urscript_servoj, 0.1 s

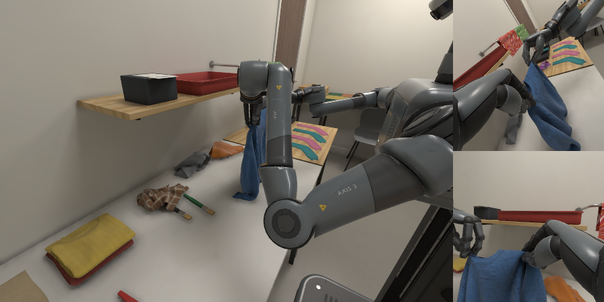R joints 8 83 -22 137 1 -19 113, 527 -123 1117, 39 69 -61, 85 -1 53, 0, tips 16 38 123, 24 51 125, 6 49 125, -13 47 121. L joints 38 30 -13 127 69 -91 3, 501 35 1103, 3 -24 -97, -46 86 -22, 0, tips 12 -47 121, 23 -43 122, 6 -56 129, -13 -47 121. Torso joints 644. Base. Camera 232 672 1317, 47 -77 -43, -85 -53 2
servoj([0.1455, 1.4527, -0.3847, 2.3868, 0.0218, -0.3267, 1.9709]) # right
rq_move(255) # right
set_thumb([0.016, 0.038, 0.123]) # right
set_index([0.024, 0.051, 0.125]) # right
set_middle([0.006, 0.049, 0.125]) # right
set_ring([-0.013, 0.047, 0.121]) # right
servoj([0.6579, 0.5242, -0.2183, 2.2089, 1.2023, -1.5880, 0.0595]) # left
rq_move(255) # left
set_thumb([0.012, -0.047, 0.121]) # left
set_index([0.023, -0.043, 0.122]) # left
set_middle([0.006, -0.056, 0.129]) # left
set_ring([-0.013, -0.047, 0.121]) # left
set_torso([0.644])
set_base([0.000, 0.000, 0.0000])

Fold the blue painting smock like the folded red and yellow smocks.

servoj([0.2805, 1.5674, -0.4515, 2.4347, 0.0795, -0.4235, 1.9381]) # right
set_thumb([0.023, 0.079, 0.101]) # right
set_index([0.022, 0.025, 0.111]) # right
set_middle([0.006, 0.035, 0.117]) # right
set_ring([-0.012, 0.047, 0.121]) # right
servoj([0.6154, 0.5135, -0.2193, 2.2236, 1.1610, -1.5500, 0.0937]) # left
set_thumb([0.023, -0.079, 0.101]) # left
set_index([0.022, -0.026, 0.112]) # left
set_middle([0.006, -0.035, 0.118]) # left
set_ring([-0.012, -0.048, 0.121]) # left
set_base([0.000, 0.000, 0.0002])
